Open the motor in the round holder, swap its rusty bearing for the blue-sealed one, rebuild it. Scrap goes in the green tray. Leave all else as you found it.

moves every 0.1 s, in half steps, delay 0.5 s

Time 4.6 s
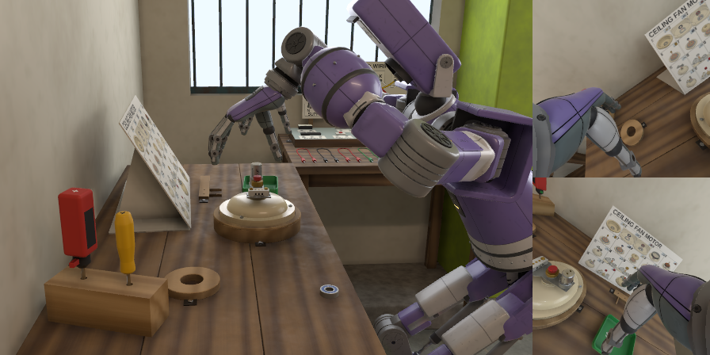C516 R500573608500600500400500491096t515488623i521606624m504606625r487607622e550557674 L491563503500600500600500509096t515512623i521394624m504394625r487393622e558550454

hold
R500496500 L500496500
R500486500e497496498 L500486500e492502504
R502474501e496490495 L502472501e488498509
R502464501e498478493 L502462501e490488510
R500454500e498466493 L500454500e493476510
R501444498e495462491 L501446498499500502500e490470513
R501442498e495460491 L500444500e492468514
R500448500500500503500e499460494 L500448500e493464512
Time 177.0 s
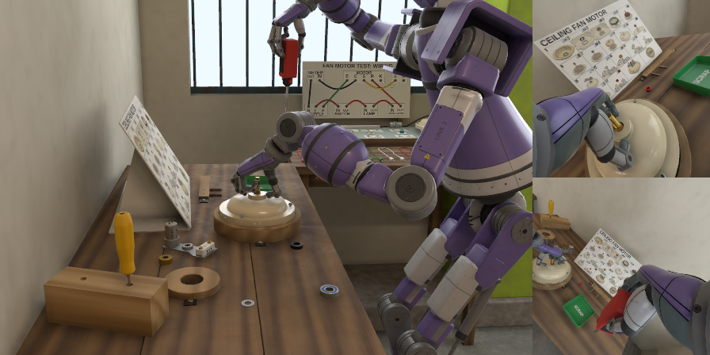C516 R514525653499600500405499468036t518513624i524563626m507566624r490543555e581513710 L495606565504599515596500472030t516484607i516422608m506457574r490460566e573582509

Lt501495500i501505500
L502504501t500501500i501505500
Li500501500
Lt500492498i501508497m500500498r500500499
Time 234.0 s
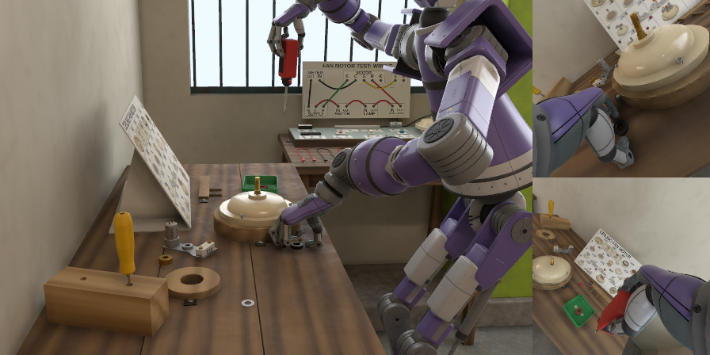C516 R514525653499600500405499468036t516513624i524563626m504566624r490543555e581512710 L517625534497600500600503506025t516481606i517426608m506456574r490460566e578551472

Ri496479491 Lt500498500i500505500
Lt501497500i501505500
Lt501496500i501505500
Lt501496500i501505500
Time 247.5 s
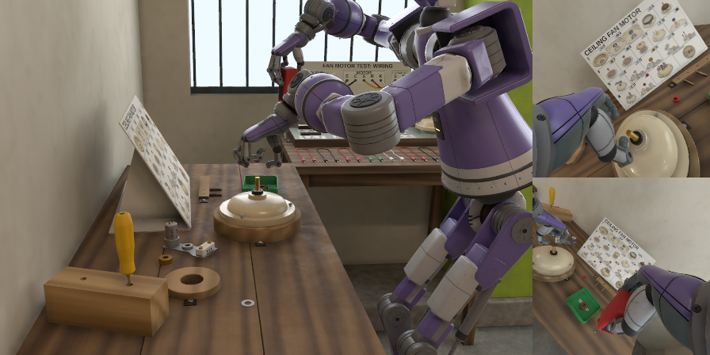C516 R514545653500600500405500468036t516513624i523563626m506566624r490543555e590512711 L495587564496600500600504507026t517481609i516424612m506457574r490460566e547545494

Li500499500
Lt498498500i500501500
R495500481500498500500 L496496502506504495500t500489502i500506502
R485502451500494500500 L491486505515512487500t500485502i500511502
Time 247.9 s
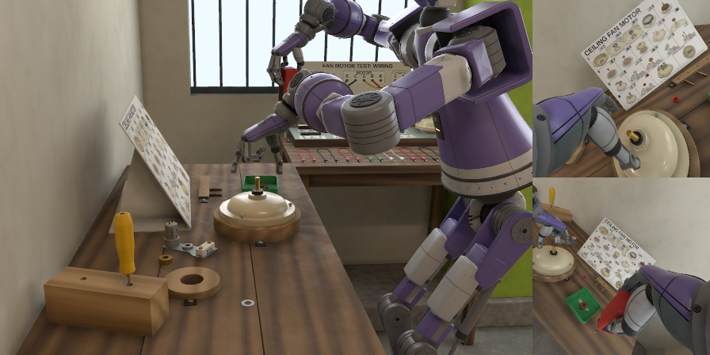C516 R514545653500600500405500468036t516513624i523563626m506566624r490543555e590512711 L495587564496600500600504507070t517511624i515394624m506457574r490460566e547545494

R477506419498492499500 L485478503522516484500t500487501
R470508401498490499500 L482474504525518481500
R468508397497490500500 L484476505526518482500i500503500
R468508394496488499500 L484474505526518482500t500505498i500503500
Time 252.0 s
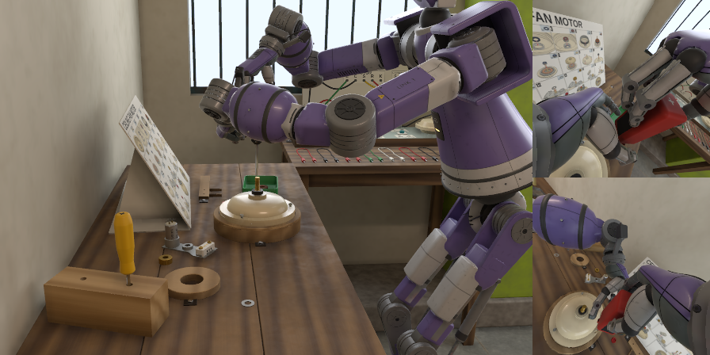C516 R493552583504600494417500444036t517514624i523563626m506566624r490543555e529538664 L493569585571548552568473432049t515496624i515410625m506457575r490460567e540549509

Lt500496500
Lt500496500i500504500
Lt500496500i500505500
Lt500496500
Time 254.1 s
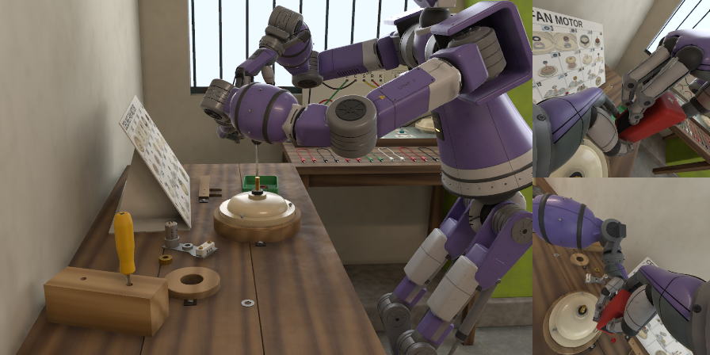C516 R493552583504600493417499444036t518513624i524563626m506566624r490543555e529539664 L493569584571548552568473432025t516482624i516428625m506456565r490459558e541549508

Rm500482491 Lt500502500i501498500
Lt500505500i500494500m500500501r500500501
Lt499510500i499488500m500500504r500500504
Lt499510500i499487500m500500506r500500505
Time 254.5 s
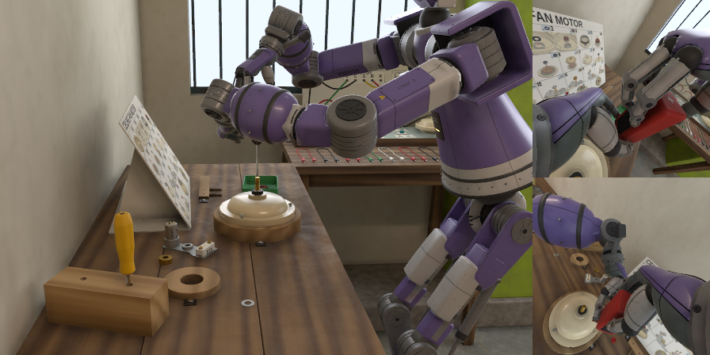C516 R493552583504600494417500444036t517513624i526563626m505566624r490543555e529538664 L493569584571548552568473432028t516484624i515427625m506456566r490460558e541549508

Lm500500506r500500505
Lm500500504r500500504
Li500498500
Lm500500501
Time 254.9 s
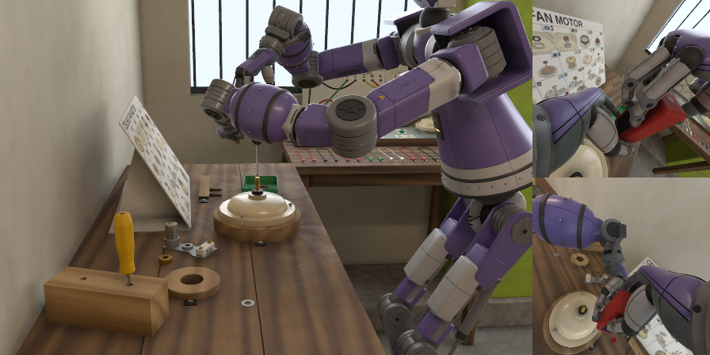C516 R493552583504600494417500444036t516513624i526563626m506566624r490543555e529538664 L493569584571548552568473432036t516489625i516420625m506456567r490460560e541549509

Rt504543486i495482493 L503500500
hold
L501500498
Ri496480492 L501500498
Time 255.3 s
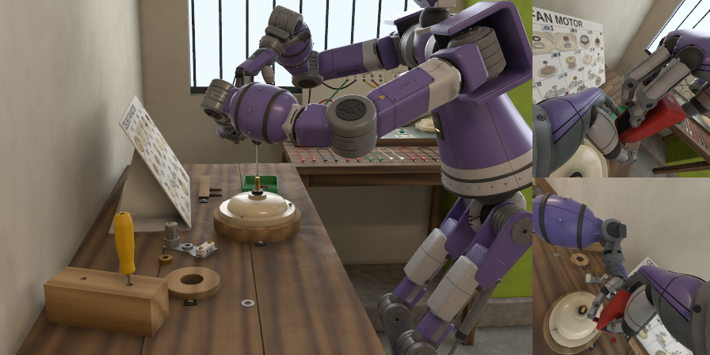C516 R493552583504600494417500444036t516513624i526563626m506566624r490543555e529538664 L493569584571548552568473432048t515496624i515411625m506457574r490460566e541549509

L502500497
L499498494
L487490487
L471480478
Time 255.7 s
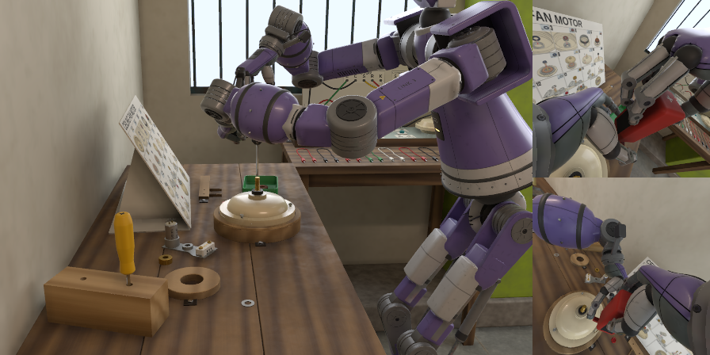C516 R493552583504600494417500444036t517514624i525564626m505566624r490543555e529538664 L493569584571548552568473432048t515496624i515411625m506457574r490460566e541549508

L458470470
L450466467
L458470470
R498500499500502500500 L471478472499500502500
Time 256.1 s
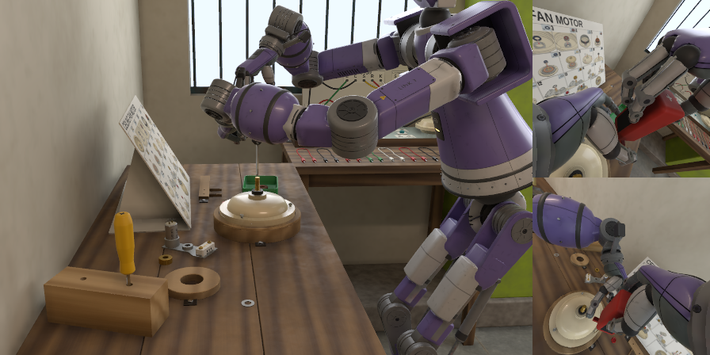C516 R493552583504600494417500444036t517514624i525564626m505566624r490543555e529538664 L492568582571548552568473432048t515496624i515411625m506457574r490460566e541549508

R485508496500510500500 L489494459497496508500
R471520495500522500500 L504508440492492514500
R463526492500528500500 L515518418489490517500
R463526492500528500500 L521520407489488521500e552512409
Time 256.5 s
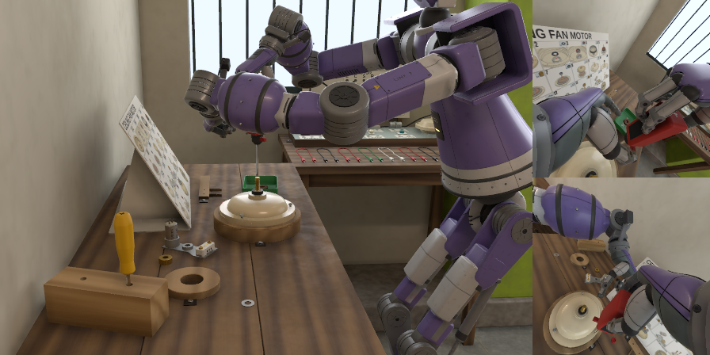C516 R493552583504600494417500444036t517514624i525564626m505566624r490543555e529538664 L483562576571548552568473432048t515496624i515411625m506457574r490460566e536542513

R465522493500526500500t502543486 L522520406489488521500e558508411
R467522497500526500500 L522522403487488523500e562506416
R481514498500516500500 L521524407489488521500e563506428
R493502500 L521520407489488521500
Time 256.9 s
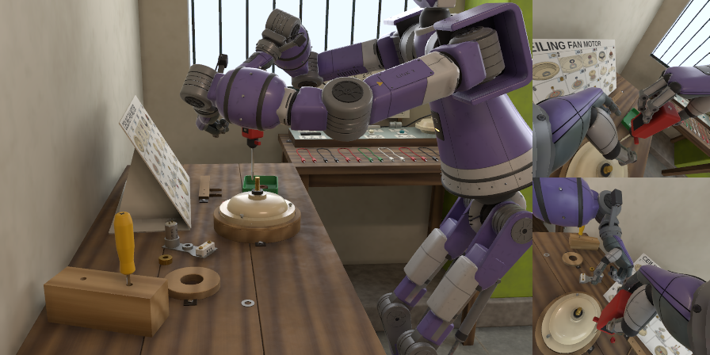C516 R487556581503600493409500457036t517514624i525564626m505566624r490543555e529540662 L483564562563558552574477437048t515496624i515411625m506457574r490460566e540542504

L522520406489488521500
L522522403487488523500
L521522407489488521500
L520522412487488520500
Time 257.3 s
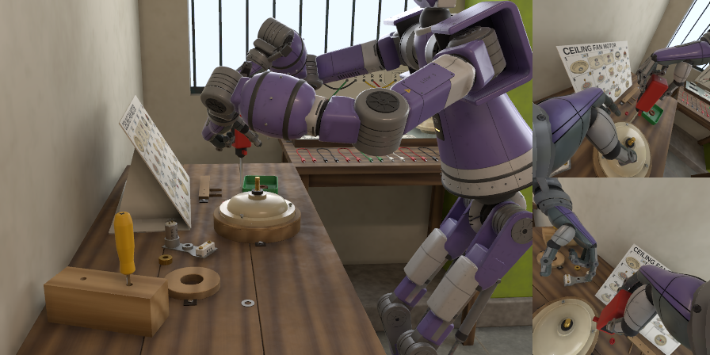C516 R482560581502600492404500471036t517514624i525563626m505566624r490543555e528541658 L487569542547571552583485446048t515496624i515411625m506457574r490460566e553544486

L518520421489490517500
L514514440492492514500
L510508465
hold
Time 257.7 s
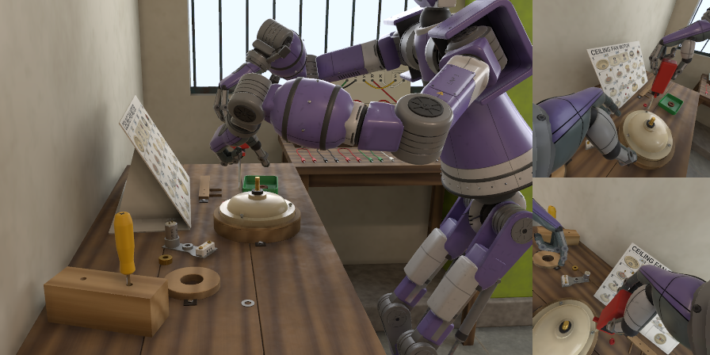C516 R482560581502600492404500471036t517514624i525563626m505566624r490543555e528541658 L491574522530582548589494455048t515496624i515411625m506457574r490460566e567543475

L500500500
hold
hold
Rt501543486
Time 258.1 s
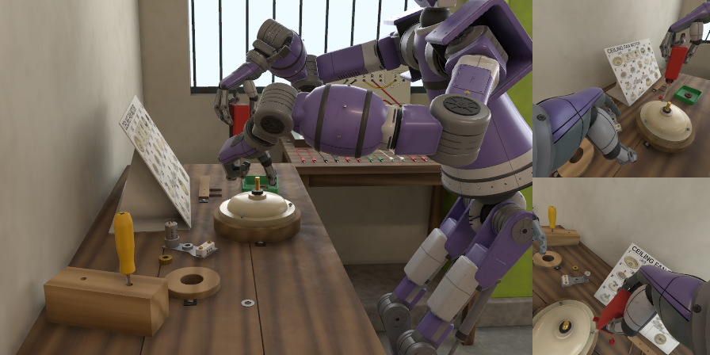C516 R482560581502600492404500471036t517514624i525563626m505566624r490543555e528541658 L493577512521587545591499459048t515496624i515411625m506457574r490460566e577542469

hold
hold
R500506497
R501512496
R501512496
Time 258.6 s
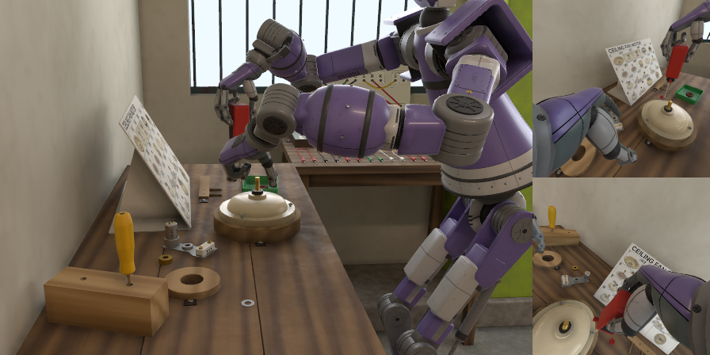C516 R482560581502600492404500471036t517514624i525563626m505566624r490543555e528541658 L493577512521587545591499459048t515496624i515411625m506457574r490460566e577542469

R501506498
R500506500
R500506500
R500504500
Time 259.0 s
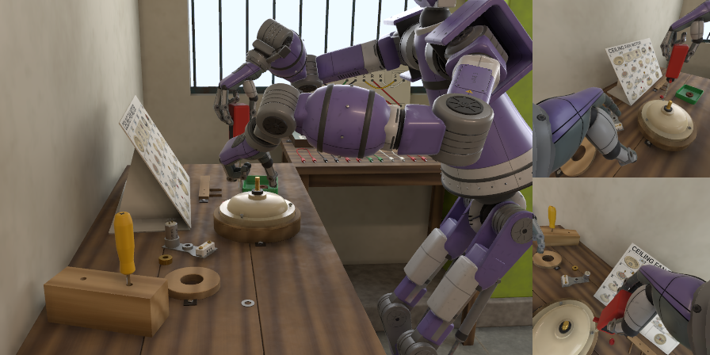C516 R482561580502600492404500471036t516514624i525563626m505566624r490543555e528542658 L493577512521587545591499459048t515496624i515411625m506457574r490460566e577542469

R500502500
hold
hold
hold
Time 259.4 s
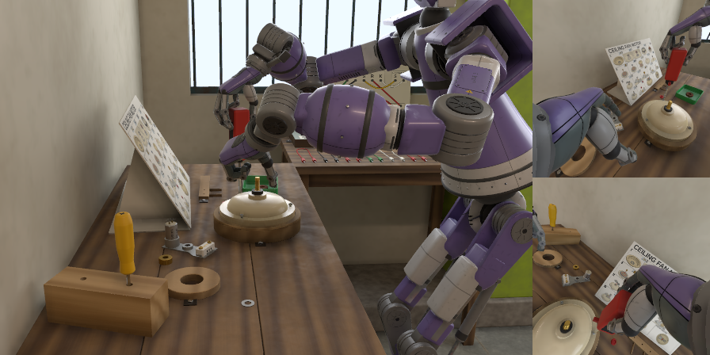C516 R482563580502600492404500471036t516514624i525563626m505566624r490543555e528542658 L493577512521587545591499459048t515496624i515411625m506457574r490460566e577542469

R500504500
R500508500
R502512501
R502516501
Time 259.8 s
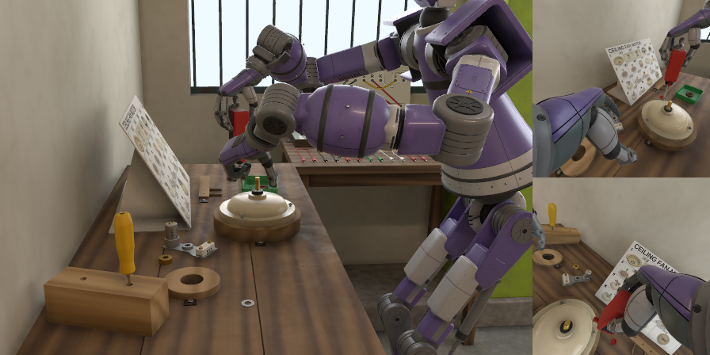C516 R482564580502600492404500471036t516514624i525563626m505566624r490543555e528543658 L493577512521587545591499459048t515496624i515411625m506457574r490460566e577542469

hold
R499518502
hold
hold
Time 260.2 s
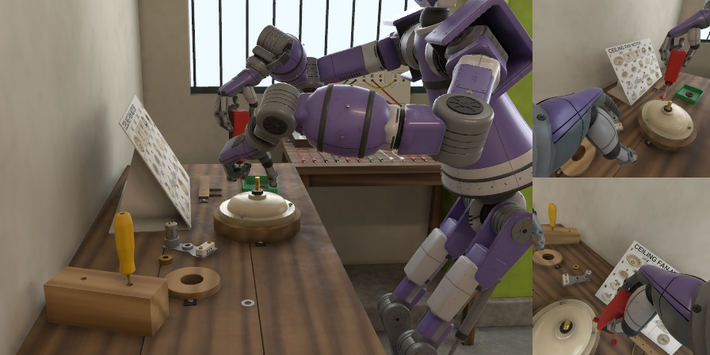C516 R482564580502600492404499471036t516513624i525563626m505566624r490543555e528543658 L493577512521587545591499459048t515496624i515411625m506457574r490460566e577542469

R502518501
hold
hold
R500518503
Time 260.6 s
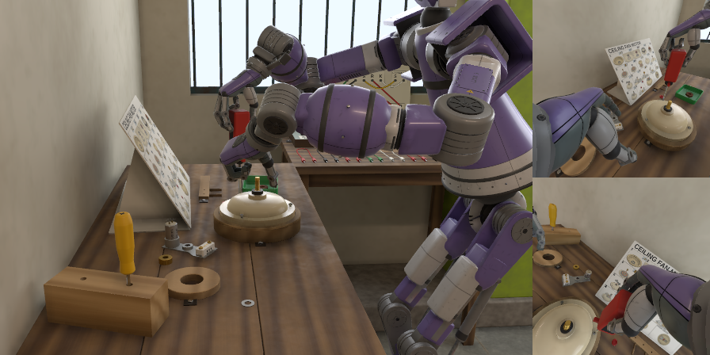C516 R482564580502600492404499471036t516513624i524563625m505566624r490543555e528543658 L493577512521587545591499459048t515496624i515411625m506457574r490460566e577542469

hold
R500518503
hold
R499520502
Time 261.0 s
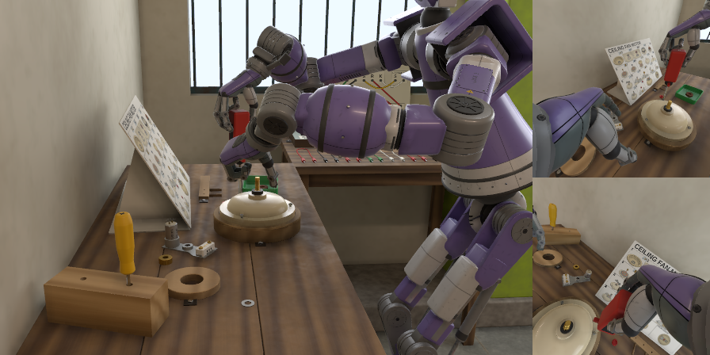C516 R482564580502600492404499471036t516513624i524563625m505566624r490543555e528543658 L493577512521587545591499459048t515496624i515411625m506457574r490460566e577542469

hold
hold
hold
hold
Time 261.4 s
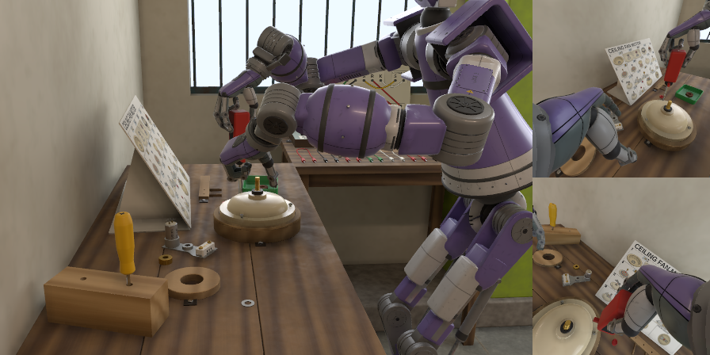C516 R482565580502600492404499471036t516513624i524563625m505566624r490543555e528543658 L493577512521587545591499459048t515496624i515411625m506457574r490460566e577542469

hold
R502518501
hold
hold
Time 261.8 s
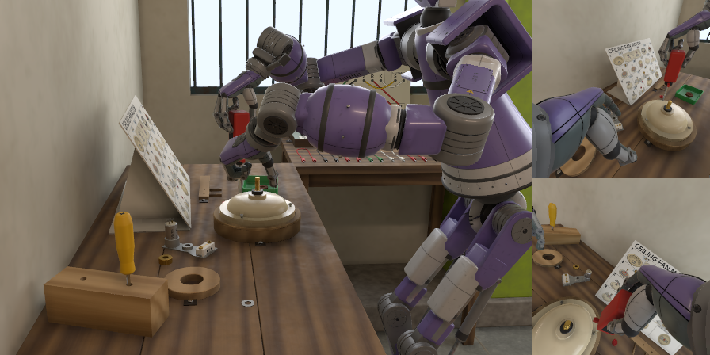C516 R482565580502600492404499471036t516513624i524563625m505566624r490543555e528543658 L493577512521587545591499459048t515496624i515411625m506457574r490460566e577542469

hold
hold
hold
R500516503
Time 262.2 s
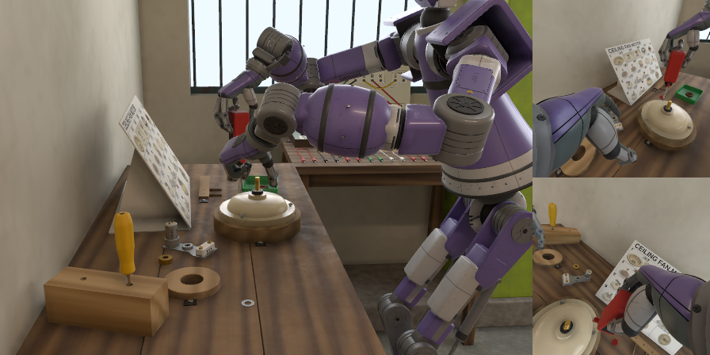C516 R482565580502600492404499471036t516513624i524563625m505566624r490543555e528543658 L493577512521587545591499459048t515496624i515411625m506457574r490460566e577542469

Rt507544486m499481492
hold
hold
hold
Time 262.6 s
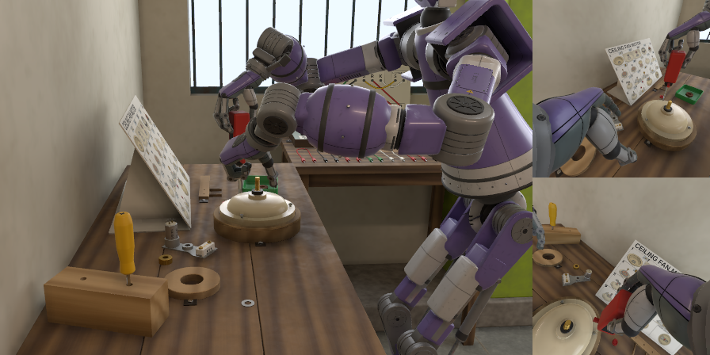C516 R482565580502600492404499471036t515513624i525563625m506566624r490543555e528543658 L493577512521587545591499459048t515496624i515411625m506457574r490460566e577542469

Rt511544486
hold
Rt515545486
hold
